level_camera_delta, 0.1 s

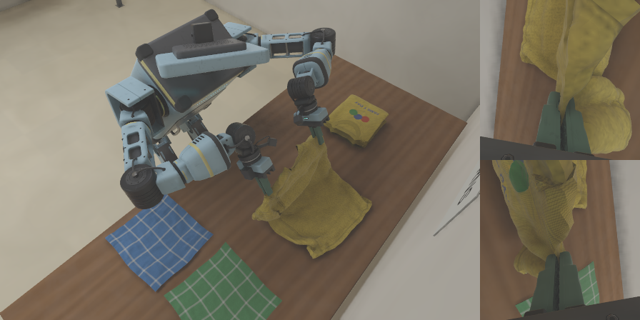R 122 929 594, 44 81 -39, 59 -59 -54, 2. L 318 933 811, 42 82 -40, -61 58 55, 3. Base. Camera 1903, 3 79 61, 100 -4 0

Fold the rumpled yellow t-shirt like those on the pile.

R477531520504500505501 L476531521504500504497
